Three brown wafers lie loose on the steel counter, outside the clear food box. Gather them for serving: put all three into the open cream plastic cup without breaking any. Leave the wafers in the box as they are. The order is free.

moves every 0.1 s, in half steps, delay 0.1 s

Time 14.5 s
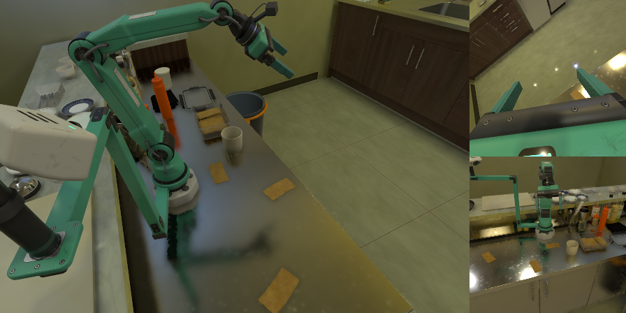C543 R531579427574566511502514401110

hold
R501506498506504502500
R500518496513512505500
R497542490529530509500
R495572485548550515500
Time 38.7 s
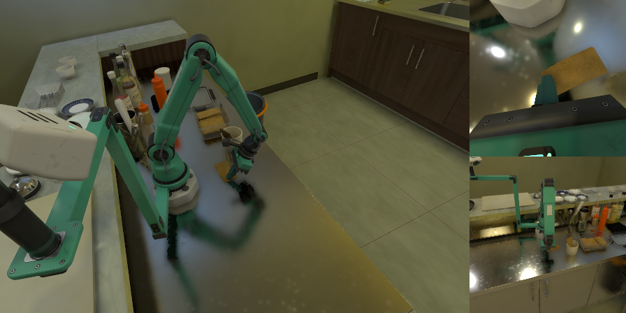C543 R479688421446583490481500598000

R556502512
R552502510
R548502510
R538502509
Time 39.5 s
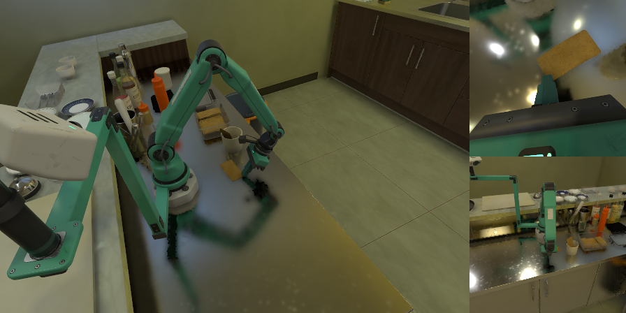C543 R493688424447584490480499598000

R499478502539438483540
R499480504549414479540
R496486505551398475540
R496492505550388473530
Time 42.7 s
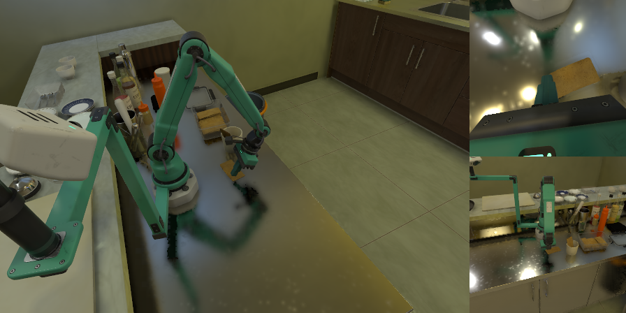C543 R483684422449586491473494596000

hold
hold
hold
hold
R500508500500500500500
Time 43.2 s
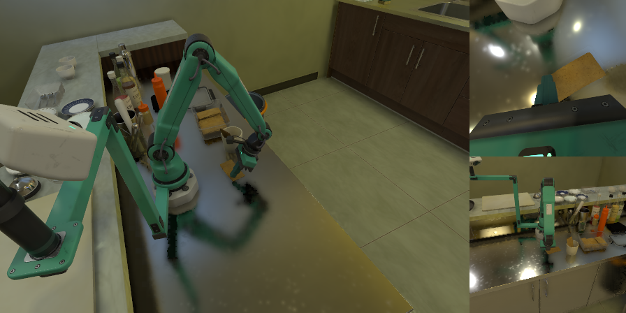C543 R482686421446584490482500598000

R500514500
R500518500
R500514500
R500510500
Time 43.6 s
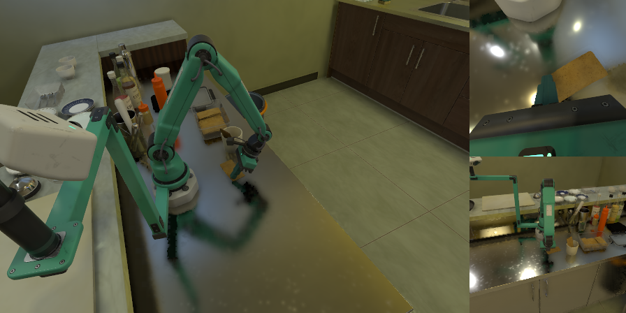C543 R482688421446584490482500598000

hold
R504502501
R507502503
R515502506
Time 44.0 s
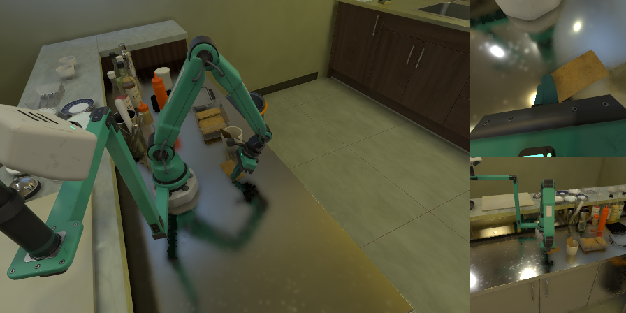C543 R482688421446584490482500598000

R522502509500498500500
R530502512500496500500
R533502513
R533502513501496498500
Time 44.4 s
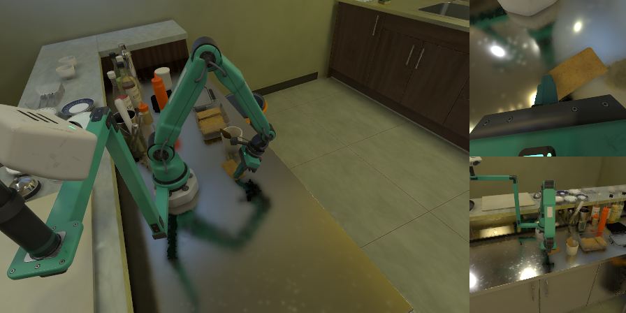C543 R486688423446583489481500598000

R530502512
R524502510
R517502507501498498500
R511496504505490498500
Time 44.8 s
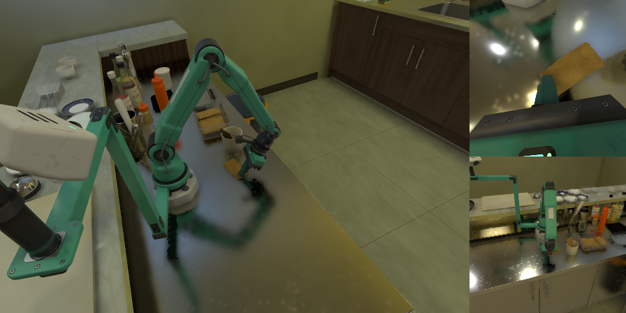C543 R490688425446584489479500598000

R507488505513478494540
R507482505530454490540
R506480507543428485540
R506482507553404480540
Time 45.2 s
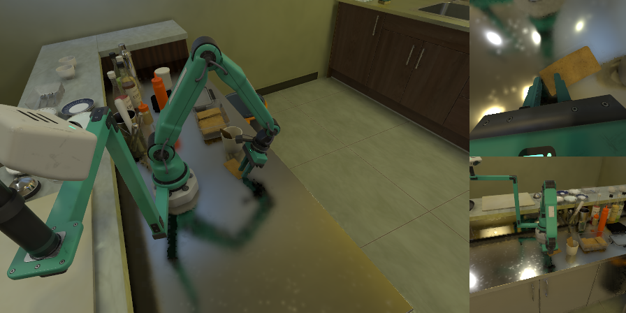C543 R492686426451587489464491593037

R505484509555390477528
R504486506553382476500
R504490506547378474500
R504496506542374471500
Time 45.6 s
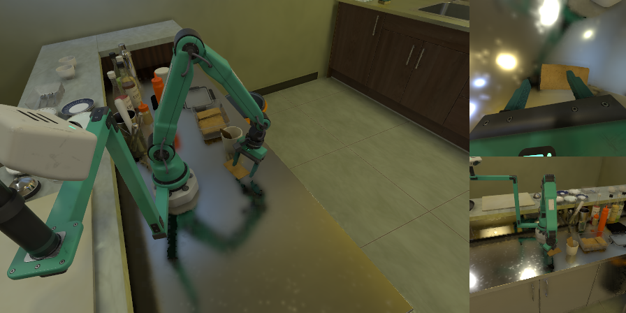C543 R492684427469595493417476550072

R504502506536374469500
R502510505527376470500
R503516503521382470500
R501518503514406475500
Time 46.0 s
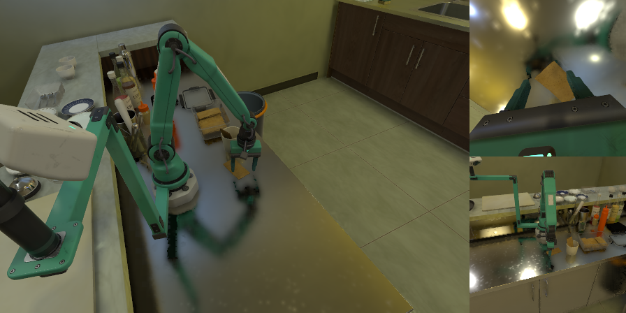C543 R493685428489599497403489479072

R502518501507432481500
R500512500504462491500
hold
R500502500501494498500
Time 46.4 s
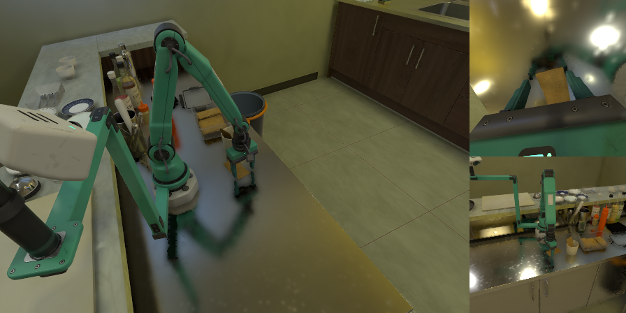C543 R493687428499600500417499445072

hold
hold
hold
R494506498500498500500
R488512497500496500500
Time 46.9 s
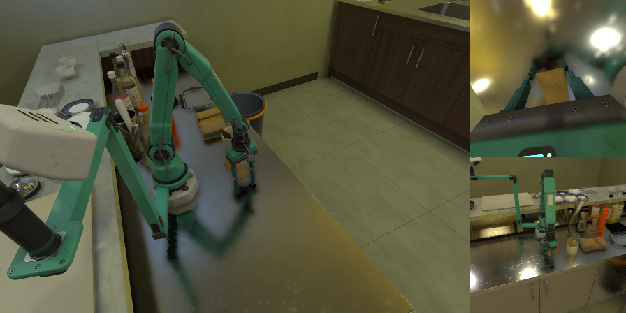C543 R493687428500600500418500443072

R488516497500494500500
R493516497
R498512499500498500500
hold
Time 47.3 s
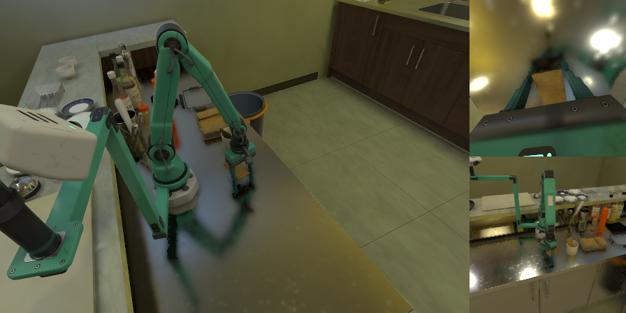C543 R492690427500600500419500441072

hold
R500500500500500500484
hold
R500500500
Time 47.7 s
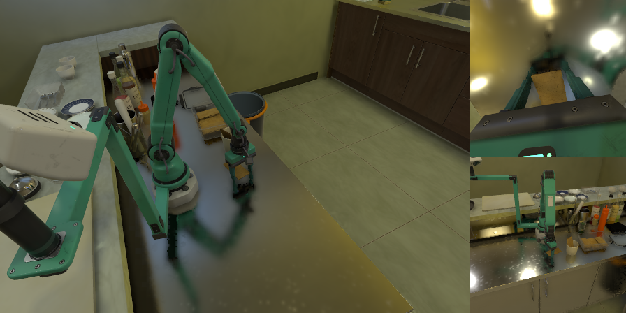C543 R492690427500600500419500441071

hold
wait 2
R500490500499504502500
R499472502498508506496
R500436504497520514508
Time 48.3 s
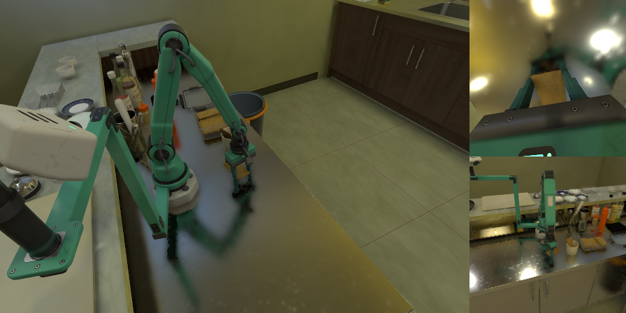C543 R492690427500600500419500442059

R498402510493532523500
R496374516487542532500
R491358522481548536500
R488352530474552539500
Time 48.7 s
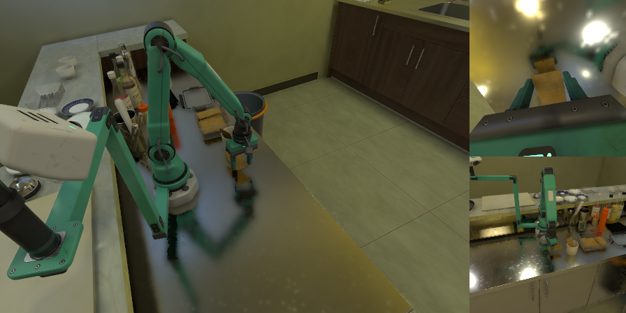C543 R491677429489599497412489455059

R483354536467552540500
R482364545460550540500
R480374550452548539500
R478386556445546536500
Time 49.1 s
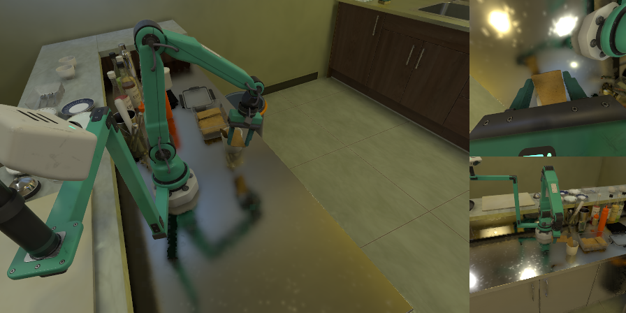C543 R489653435466593487408465485059

R476398559436542530500
R477414564429538526500
R475428568423534521500
R474446571416530516500
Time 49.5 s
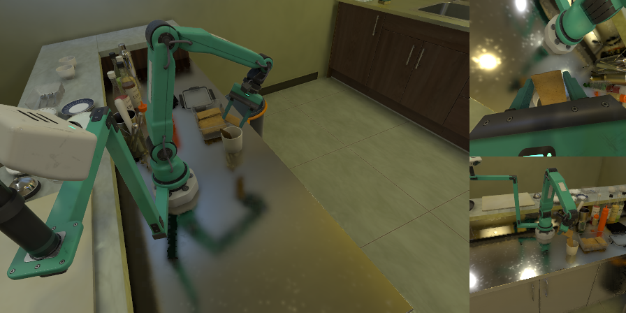C543 R485636444446578469416450522059

R473464573410524509500
R473492573407520501500
R474520569407514495500
R479554558415510492500
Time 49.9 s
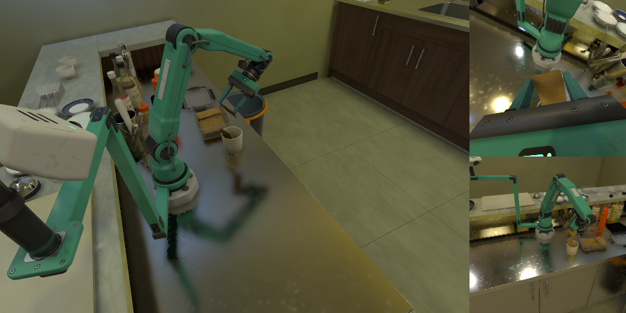C543 R481629456435554446424465555059

R485576543428508491500
R490572524452504491500
R496554511474502494500
R499530504489502496500
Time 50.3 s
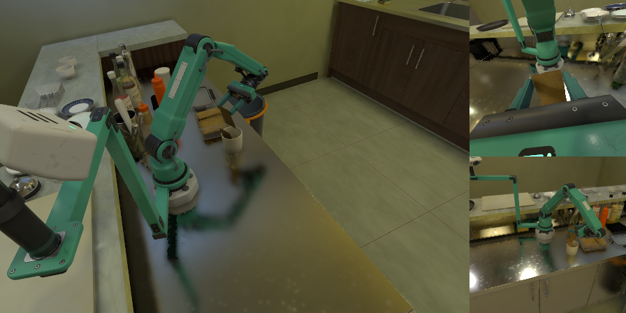C543 R477638465434530431427496568059

R500514500496500499500
hold
hold
R500500500
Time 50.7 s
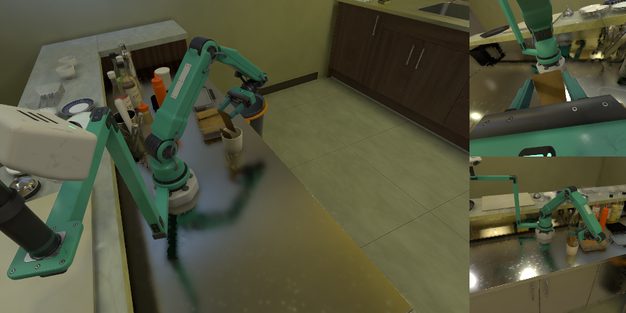C543 R477642465434527430427500568059

hold
R500506500
R500514500
R502532501
R501554503501500498500
R501570503
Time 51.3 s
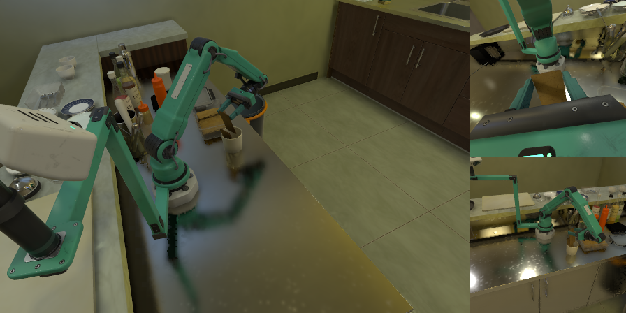C543 R477644465434527430427500568059

R501576503
R501572503503500499500
R501566503
R502554501
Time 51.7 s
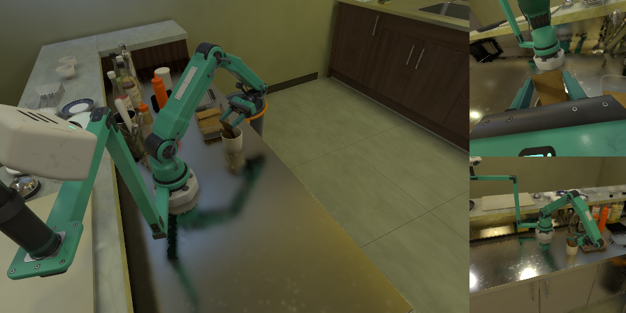C543 R477656465435528430427500568059

R502538501
R502524501501500498513
hold
hold
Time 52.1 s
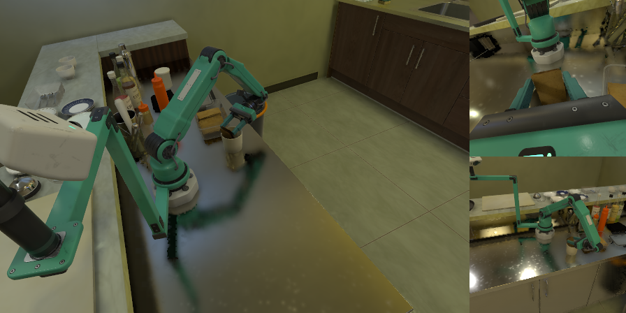C543 R478663466435529430427500568059

hold
hold
hold
R503490503506500496500
R507478509513500488506
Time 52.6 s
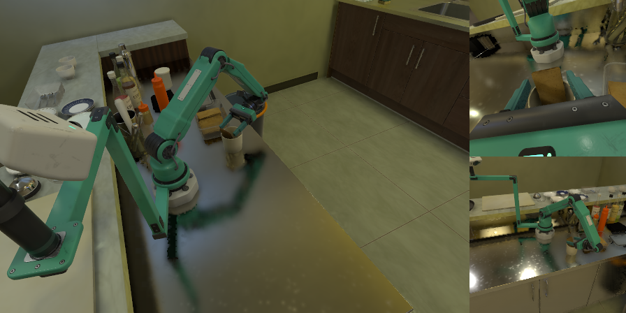C543 R478664466435529430427500568072

R517454517525500476500
R524430527536500465520
R532412534545500458500
R535404536546500456500
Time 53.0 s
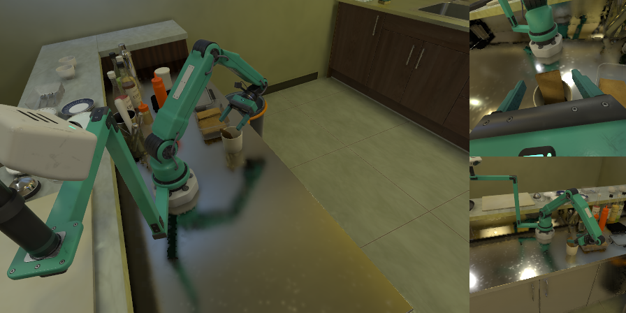C543 R480656469440548436427500568092

R530416532538500464500
R523436524528500473500
R514462514517500485500
hold
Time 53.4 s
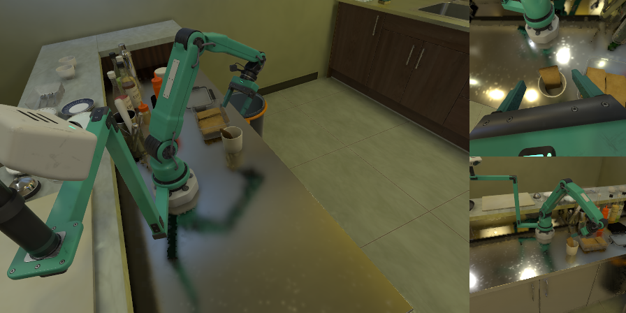C543 R485643474452571449427500568092

hold
hold
hold
hold
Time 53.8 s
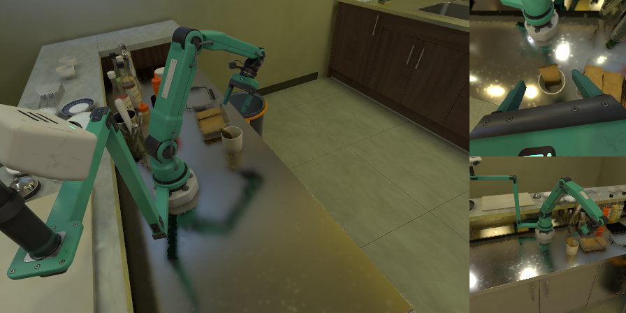C543 R486641474453573450427500568092

hold
hold
hold
hold
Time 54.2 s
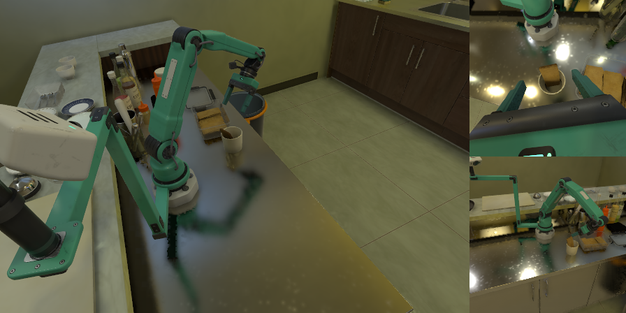C543 R486641474453573450427500568092

hold
hold
hold
hold
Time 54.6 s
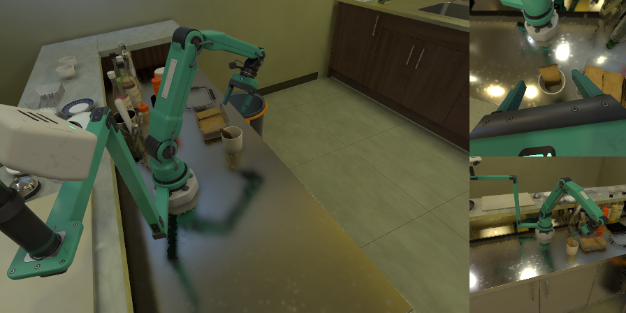C543 R486641474453573450427500568092

done
